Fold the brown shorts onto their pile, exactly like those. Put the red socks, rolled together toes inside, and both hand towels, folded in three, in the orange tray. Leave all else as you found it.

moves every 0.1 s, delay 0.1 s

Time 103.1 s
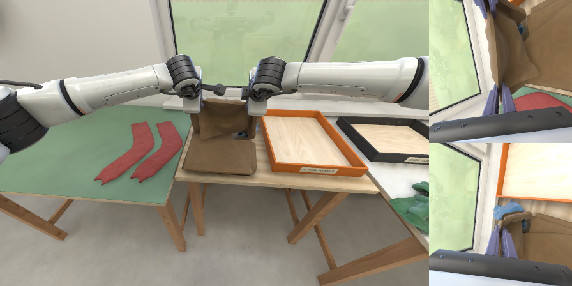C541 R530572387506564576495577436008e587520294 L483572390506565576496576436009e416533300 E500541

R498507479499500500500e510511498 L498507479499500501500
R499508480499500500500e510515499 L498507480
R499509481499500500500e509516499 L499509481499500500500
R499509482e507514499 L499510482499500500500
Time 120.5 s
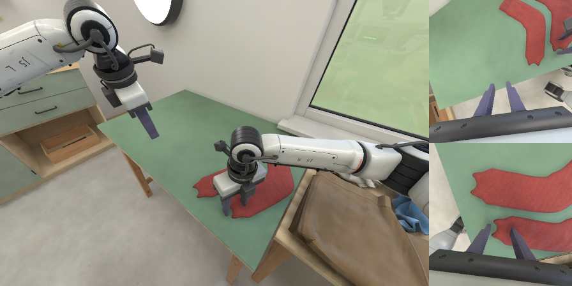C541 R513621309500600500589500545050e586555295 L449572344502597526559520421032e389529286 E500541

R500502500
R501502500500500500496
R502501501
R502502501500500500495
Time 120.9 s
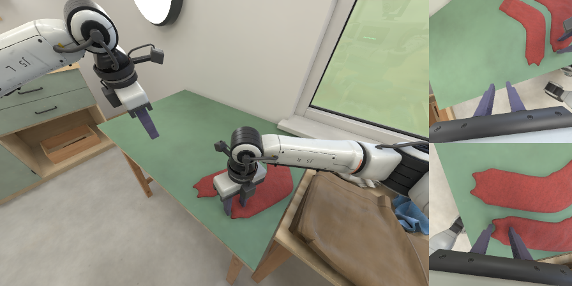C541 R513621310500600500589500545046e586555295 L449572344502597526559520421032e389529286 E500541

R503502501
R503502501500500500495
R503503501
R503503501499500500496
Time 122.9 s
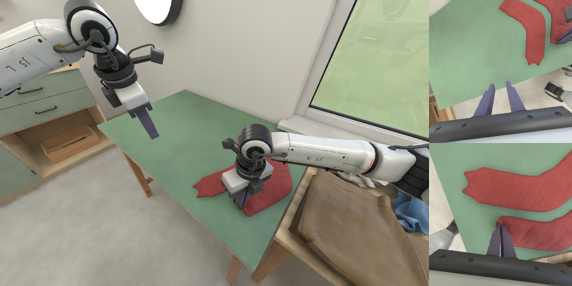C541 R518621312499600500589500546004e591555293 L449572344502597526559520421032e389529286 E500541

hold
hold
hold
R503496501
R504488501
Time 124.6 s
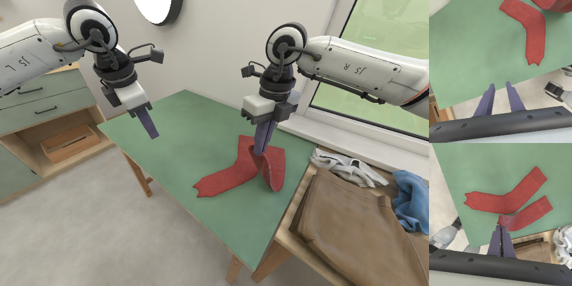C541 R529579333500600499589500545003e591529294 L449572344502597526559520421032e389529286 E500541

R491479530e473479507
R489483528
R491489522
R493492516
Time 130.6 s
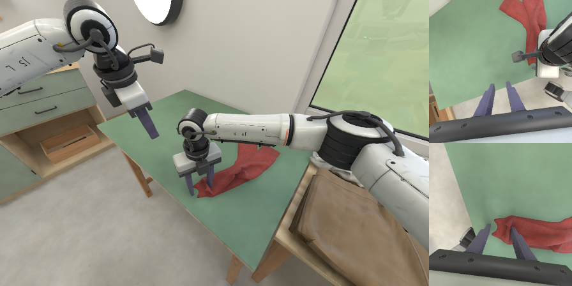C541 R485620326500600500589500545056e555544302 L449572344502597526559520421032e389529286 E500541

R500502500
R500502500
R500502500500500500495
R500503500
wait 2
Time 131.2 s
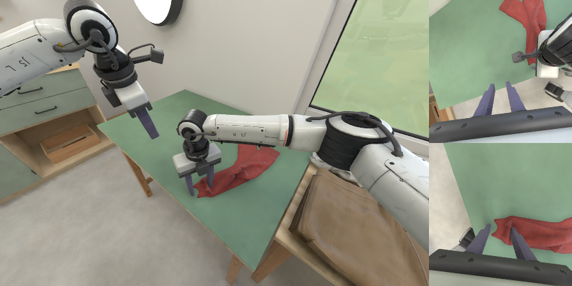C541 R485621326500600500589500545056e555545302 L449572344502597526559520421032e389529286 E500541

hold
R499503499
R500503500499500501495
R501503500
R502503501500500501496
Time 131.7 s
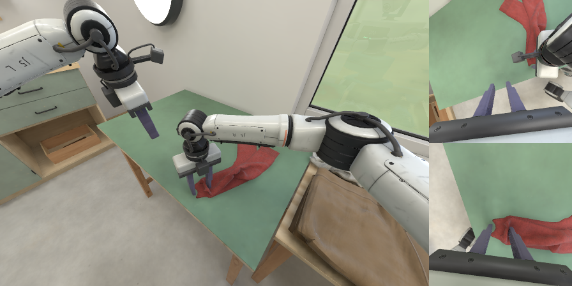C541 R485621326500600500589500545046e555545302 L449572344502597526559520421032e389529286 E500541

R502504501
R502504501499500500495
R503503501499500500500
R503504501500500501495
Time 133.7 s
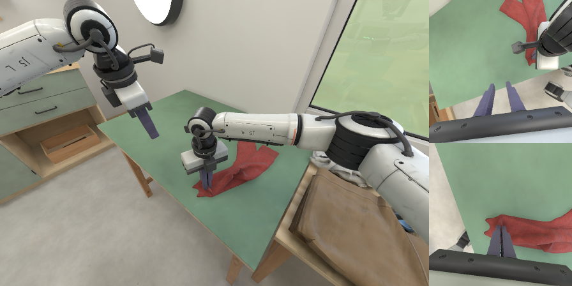C541 R490621329500600500589501545003e559545302 L449572344502597526559520421032e389529286 E500541

hold
R502502500500500500510
R502500500500500499513
R501499500
R499498500501500499527
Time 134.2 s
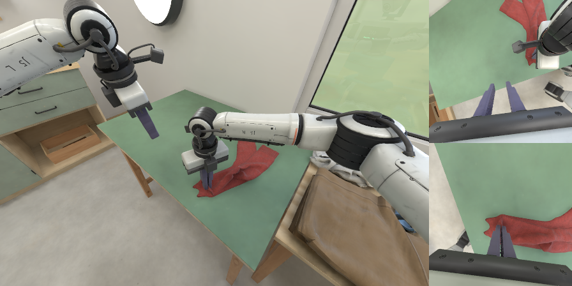C541 R490620329500600500589500545003e560544302 L449572344502597526559520421032e389529286 E500541

R496497498502500498500
R493497496502500497515
R491497495502500496500
R491498496502500496507
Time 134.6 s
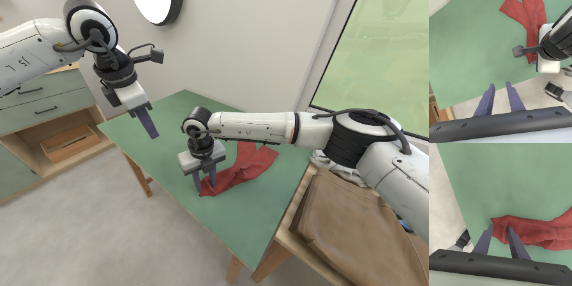C541 R488619328503600502589497545045e557543302 L449572344502597526559520421032e389529286 E500541

R493499497501500497500
R497501498501500498500
R499503499
R499504500
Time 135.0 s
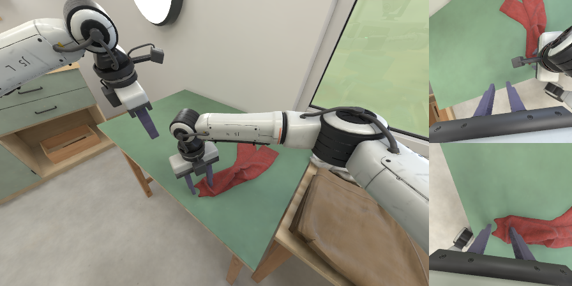C541 R486619326508600504589491545052e552542302 L449572344502597526559520421032e389529286 E500541

R500504500
R500504500
hold
hold
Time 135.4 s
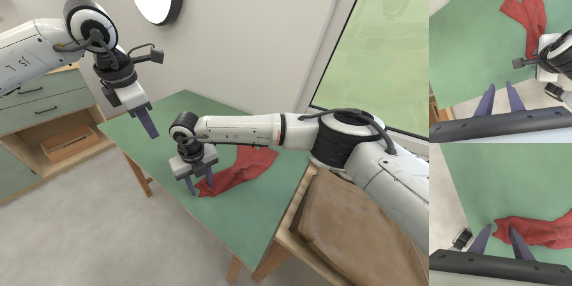C541 R485621326508600504589491545052e551543302 L449572344502597526559520421032e389529286 E500541

hold
hold
R500501500
R501502500
R501503500
R501504500
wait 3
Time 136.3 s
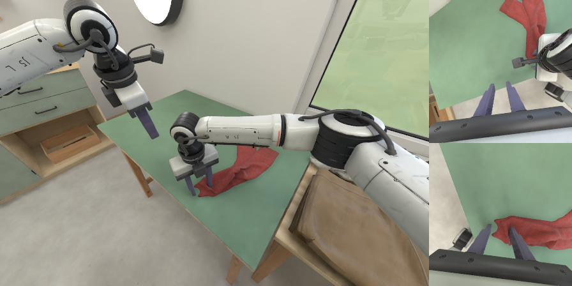C541 R485621327507600504589492545052e552543302 L449572344502597526559520421032e389529286 E500541

R501505500
R501505500500500499496
R501504500
hold
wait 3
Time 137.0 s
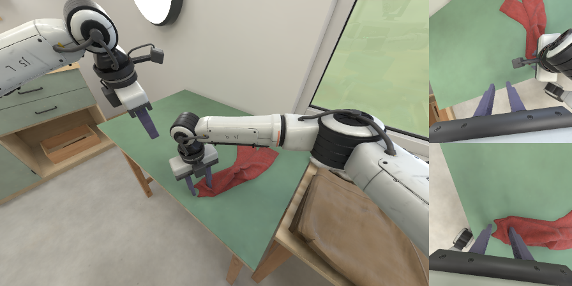C541 R485621326507600504589492545049e551543302 L449572344502597526559520421032e389529286 E500541

R502504501500500499495
R503504501
R504504502501500499495
R505504502
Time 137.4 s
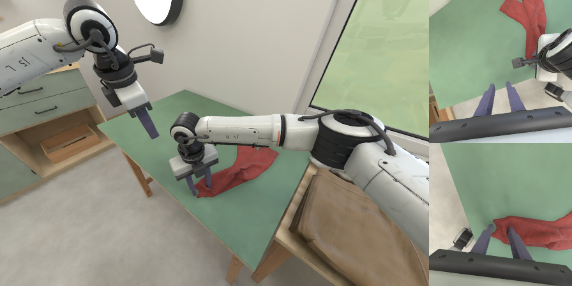C541 R485621326507600504589492545040e552543302 L449572344502597526559520421032e389529286 E500541

R505504502500500499495
R506504503
R505504502500500499496
R505504502
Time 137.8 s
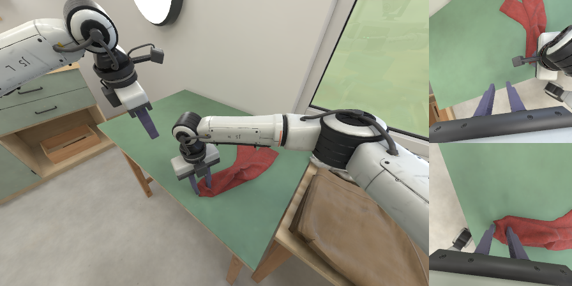C541 R487621327507600504589492546031e552543302 L449572344502597526559520421032e389529286 E500541

R504503502500500499496
R504503502
R503504501500500500496
R504504502
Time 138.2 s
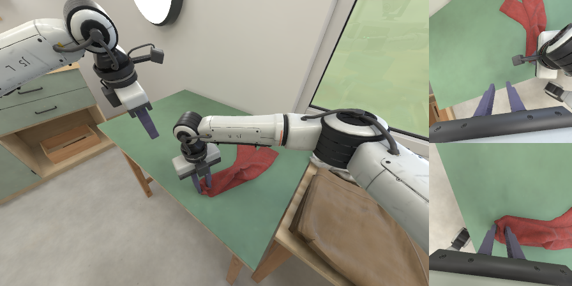C541 R488621328508600504588491546023e553543302 L449572344502597526559520421032e389529286 E500541

R503504502500501500496
R504504502
R503504501500500500495
R504504501
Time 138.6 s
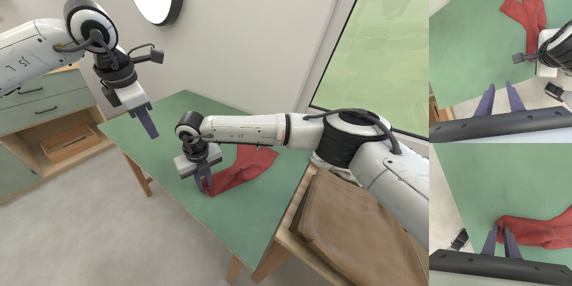C541 R489621328508600505589491545014e554543303 L449572344502597526559520421032e389529286 E500541

R503504501499500500486
R503504501
R502505501
R504504502
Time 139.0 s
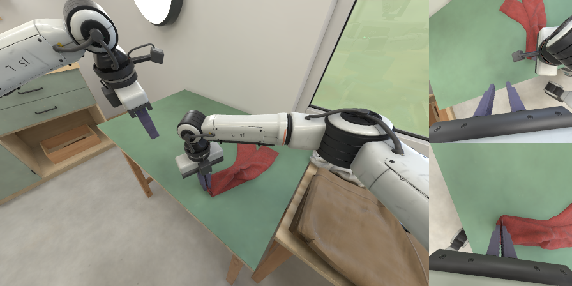C541 R489621329508600504589491545005e555543303 L449572344502597526559520421032e389529286 E500541

hold
R503504501
hold
hold
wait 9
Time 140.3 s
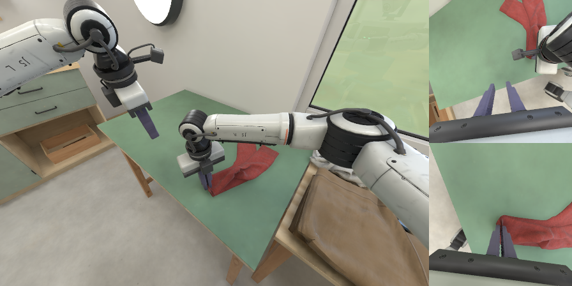C541 R490621329508600504589491545005e555543303 L449572344502597526559520421032e389529286 E500541

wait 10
R504499501500500501500
R506492503499500502500
R507484504498500503500
R508477505498499503500
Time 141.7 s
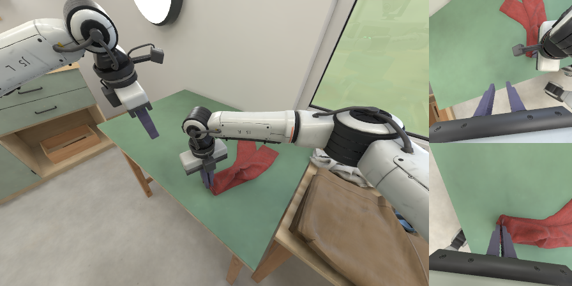C541 R492618330506600503589494545005e557542302 L449572344502597526559520421032e389529286 E500541

R511472507498498503500
R514469508498497504500
R516469509498493503500
R517469510499489501500
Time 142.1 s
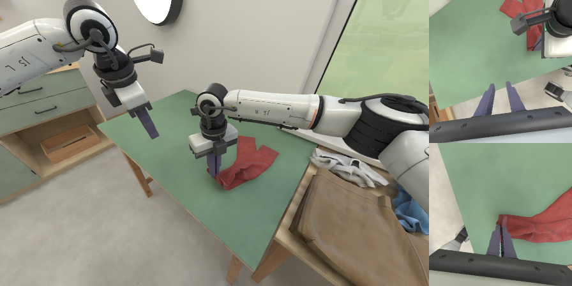C541 R497606333500600501587500549005e565537302 L449572344502597526559520421032e389529286 E500541

R518470511500487499500
R519470512500487499500
R519472512500487500500
R519473511500487500500
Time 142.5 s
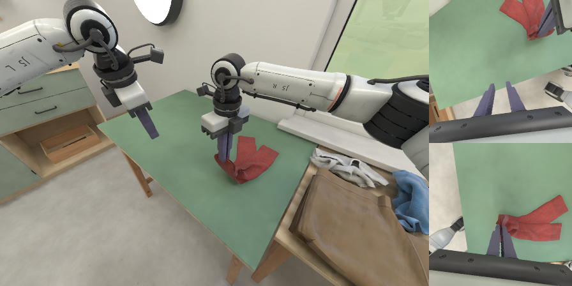C541 R505592338500600500576500565005e570531301 L449572344502597526559520421032e389529286 E500541

R516473510500487500500
R513474509500487500500
R509476506500487499500
R506478504501487499500
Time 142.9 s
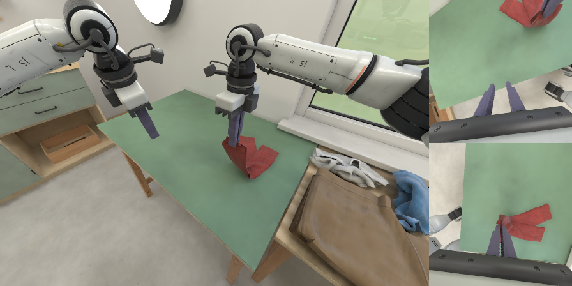C541 R512579342500600500560500580005e573525299 L449572344502597526559520421032e389529286 E500541

R503478504502487500500
R502478503503487500500
R501478503504487500500
R500478503504488500500
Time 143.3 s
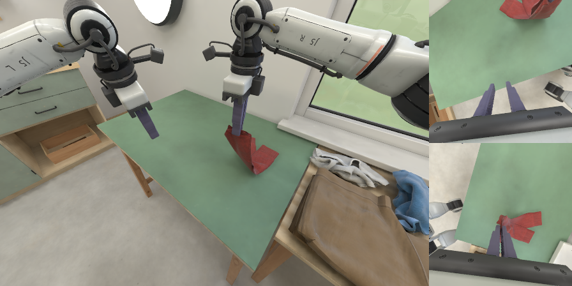C541 R513570344500600504545497589005e573521299 L449572344502597526559520421032e389529286 E500541

R499478504504488500500
R499478504504487499500
R499478504504487499500
R498479503504488500500
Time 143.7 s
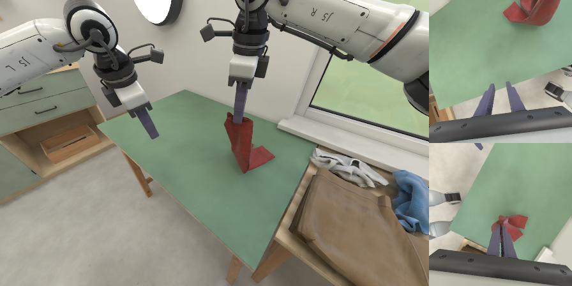C541 R513561345499599510527491596005e573517297 L449572344502597526559520421032e389529286 E500541

R498481503504488501500
R499482503504487500500
R499483504504487500500
R498484503504488500500
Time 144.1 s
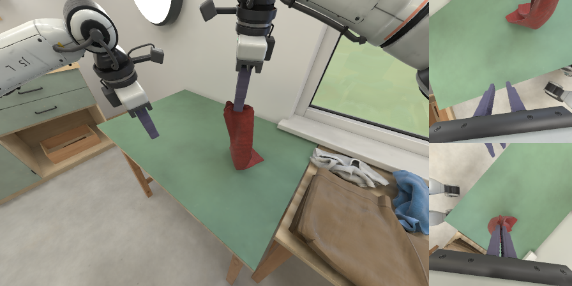C541 R512552347496599516509485598005e573513296 L449572344502597526559520421032e389529286 E500541

R498486503504488500500
R499488502504487500500
R499490502504487500500
R499493502504488500500
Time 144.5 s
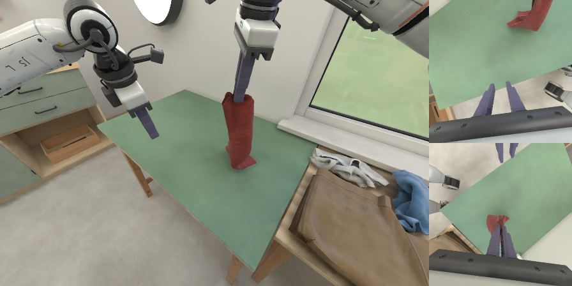C541 R512546348492597521487478597005e574510295 L449572344502597526559520421032e389529286 E500541

R499496501503488501500
R500500500502488503500
R499508498500489505500
R497516497498490507500
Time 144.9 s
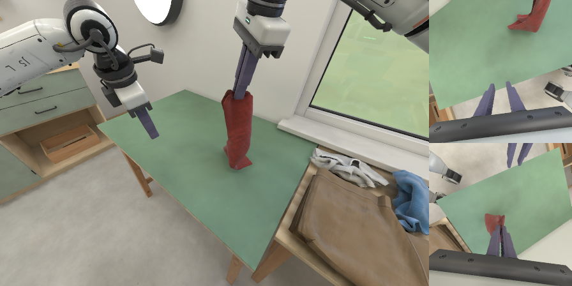C541 R511546348484596522472474592005e578513295 L449572344502597526559520421032e389529286 E500541

R497520497497492507500
R498519497497494507500
R498515497498495505500
R498512498499496503500
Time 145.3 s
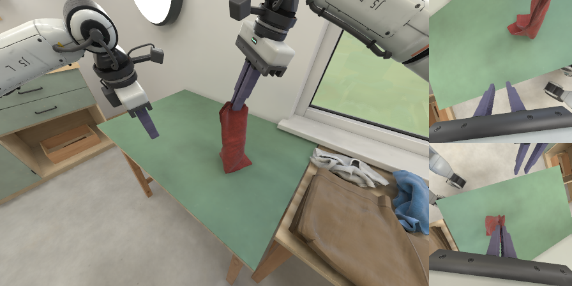C541 R510553347473595517466475590005e583519295 L449572344502597526559520421032e389529286 E500541

R499506499499498502500
R500502499
hold
hold
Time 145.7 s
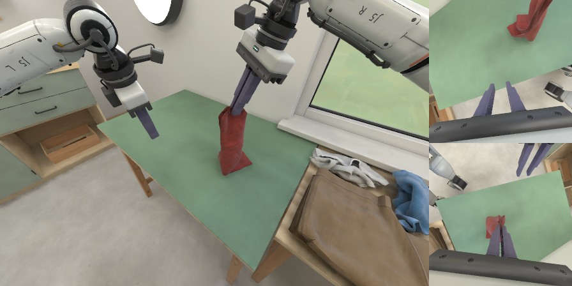C541 R510556346471594515464475590005e585522295 L449572344502597526559520421032e389529286 E500541

hold
hold
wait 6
R500497500e500495500 L500497500e500497500
R500492500e500490500 L500492500e500492500
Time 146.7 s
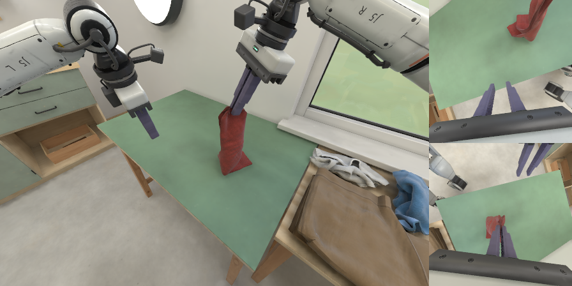C541 R510556346471594515464475590005e585522295 L449572344502597526559520421032e389529286 E500541

R500485500e500484500 L500486500e500486500
R500480500e499480500 L500480500e500480500
R500475500e498477500 L500475500e501477500
R500476500e498478500 L500476500e501479500
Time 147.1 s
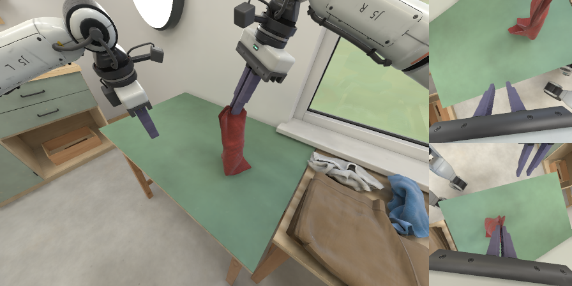C541 R510555346471594515464475590005e585522295 L449571344502597526559520421032e389530286 E500541

R500480500e499481500 L500480500e500482500
R500484500e500483500 L500483500e500483500
R500484500e500484500 L500484500e500483500
R500483500e500484500 L500484500e500484500
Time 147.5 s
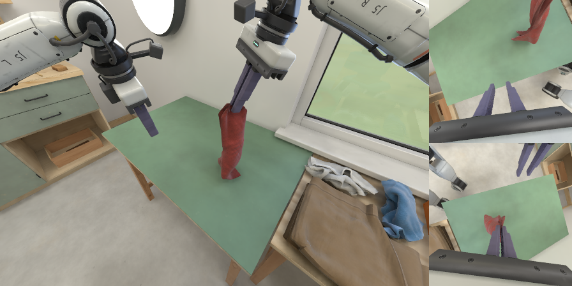C541 R510554346471594515464475590005e584520295 L449569344502597526558520421032e390528286 E500541

R500485500e500484500 L500485500e499485500
R500485500e501484500 L500485500e499485500
R500482500e500482500 L499482500e500482500
R500482500e500482500 L500482500e500482500
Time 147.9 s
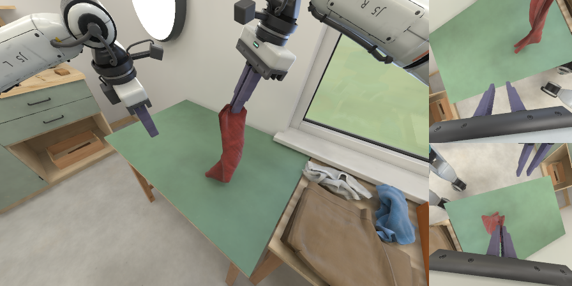C541 R510554346471594515464475590005e584522295 L449570344502597526559520421032e390529286 E500541

R500482500e500483500 L500482500e500482500
R500482500e500483500 L500483500e500482500
R500483500e500483500 L500483500e500483500
R500484500e500483500 L500484500e500484500
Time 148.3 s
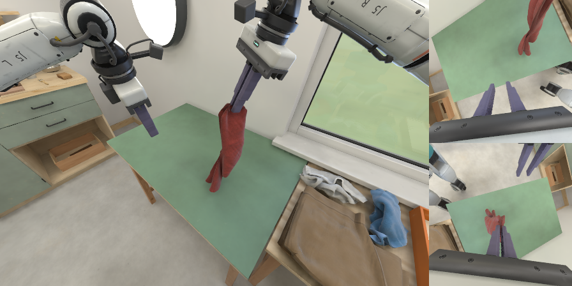C541 R510554346471594515464475590005e584521295 L449570344502597526559520421032e390529286 E500541

R500487500e501485500 L500487500e499485500
Re502490500 Le499490500
R500499500 L500499500
hold
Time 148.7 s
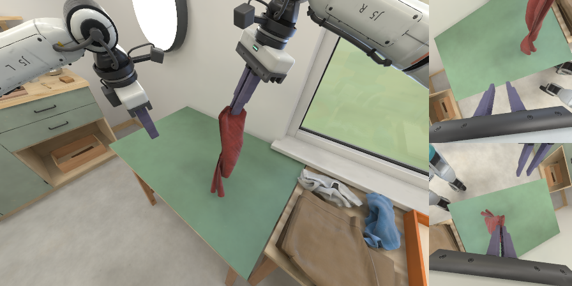C541 R510556346471594515464475590005e585521295 L449572344502597526559520421032e389529286 E500541

hold
hold
hold
hold
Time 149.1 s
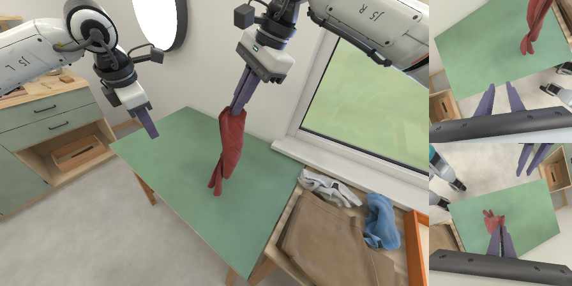C541 R510555346471594515464475590005e585521295 L449572344502597526559520421032e389529286 E500541

hold
hold
hold
hold
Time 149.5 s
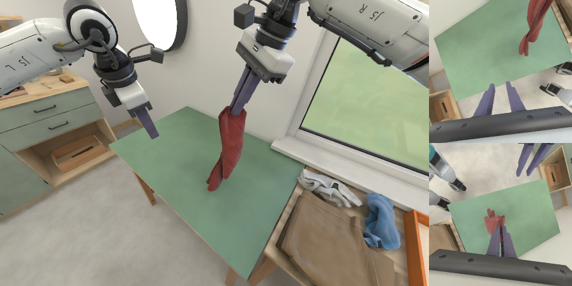C541 R510555346471594515464475590005e585521295 L449571344502597526559520421032e389529286 E500541

hold
hold
hold
hold
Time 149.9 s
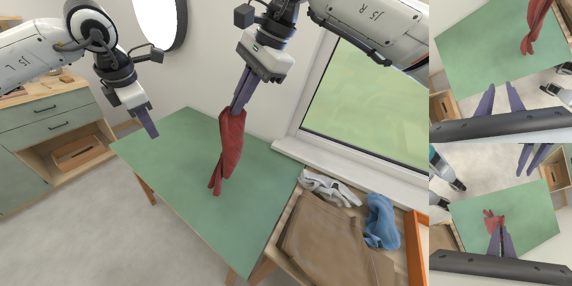C541 R510555346471594515464475590005e585521295 L449571344502597526559520421032e389529286 E500541

hold
hold
hold
hold
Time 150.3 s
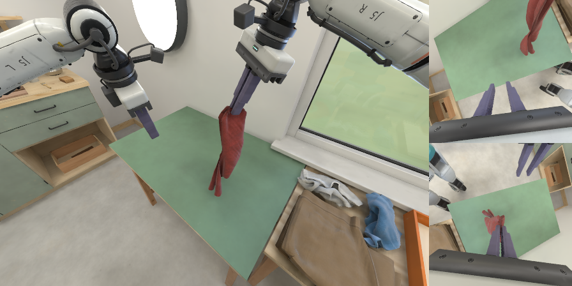C541 R510555346471594515464475590005e585521295 L449571344502597526559520421032e389529286 E500541

hold
hold
hold
hold
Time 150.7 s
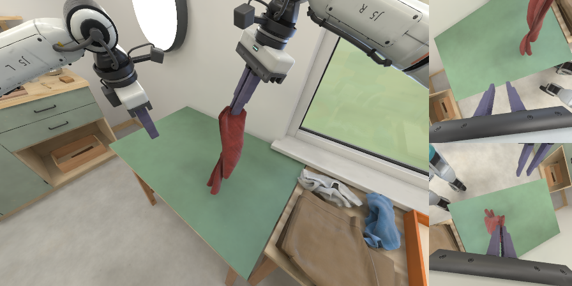C541 R510555346471594515464475590005e585521295 L449571344502597526559520421032e389529286 E500541

hold
hold
hold
L501500500500501500500
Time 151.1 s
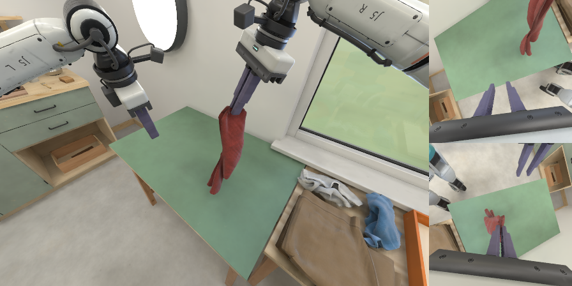C541 R510555346471594515464475590005e585521295 L449571344502597526559520421032e389529286 E500541

L502501501501504500500
L504502503502508500500
L506502505503511500500
L507503506504513500500e496500497
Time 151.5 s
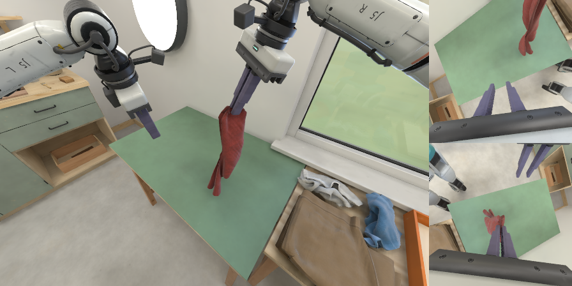C541 R510555346471594515464475590005e585521295 L451572346505596528549522416032e389530286 E500541

L509503506505516500500e495498496
L511503506507520500500e495500496
L513503507508523500500e493504495
L514504508509525501500e493505495
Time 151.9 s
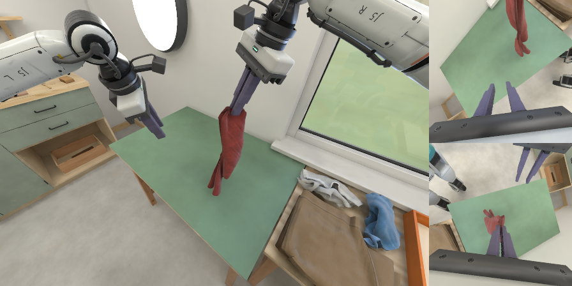C541 R510556346471594515464475590005e585521295 L455574348512593534527530409032e387530285 E500541

L517503508511527501500e494502495
L518502507512529502500e493502494
L518500506514530503500e493503494
L519499505516531503500e492504493
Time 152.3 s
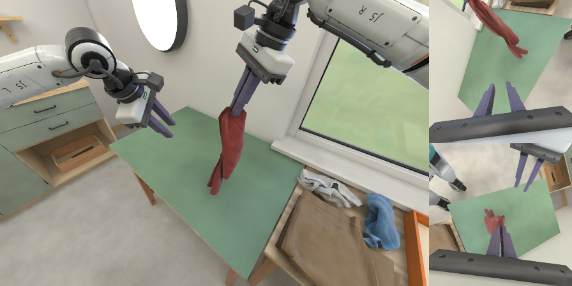C541 R510556346471594515464475590005e585521295 L464575352528586542482548414032e384532282 E500541

L520498504518532504500e491503492
L520497502520532505500e490503491
L520495501522531505500e492504492
L520494499523531505500e492505492
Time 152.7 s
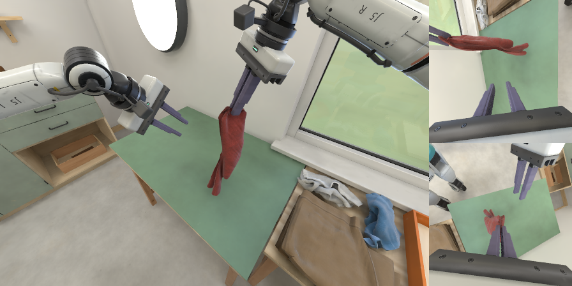C541 R510556346471594515464475590005e585521295 L471574353542576549447565445032e381533279 E500541

L520493497524530505500e491504491
L519492495525528506500e491503491
L518490494526526506500e493502492
L517488492527525506500e492503491
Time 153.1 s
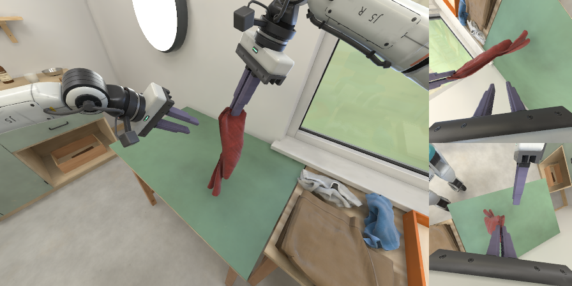C541 R510556346471594515464475590005e585522295 L480571351559562552428570499032e378535276 E500541

L515488491527523505500e494504492
L514488490527521505500e493504492
L513487489526518505500e494504493
L511487489525516504500e495500493
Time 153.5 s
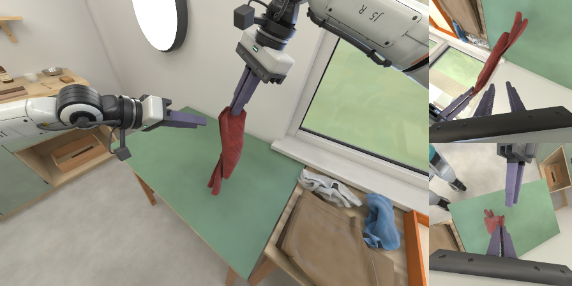C541 R510556346471594515464475590005e585522295 L487565347573545552431553550032e375536272 E500541

L509488489523514503500
L508487490522511503500
L506489490520509502500
L505491491517508502500
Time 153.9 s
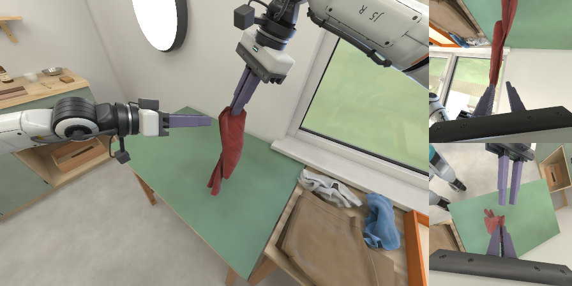C541 R510556346471594515464475590005e585521295 L491559342581531550442527577032e373536269 E500541

L504492492514507502500
L503493494512505501500
L502495495509503500500
L501497497505502500500
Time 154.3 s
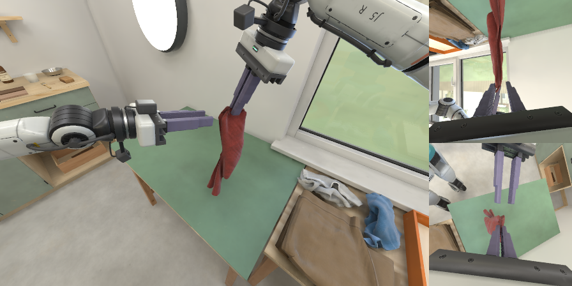C541 R510556346471594515464475590005e585521295 L492556339585522548449509586032e371537268 E500541

L501498499
L501499500501500500500
hold
hold
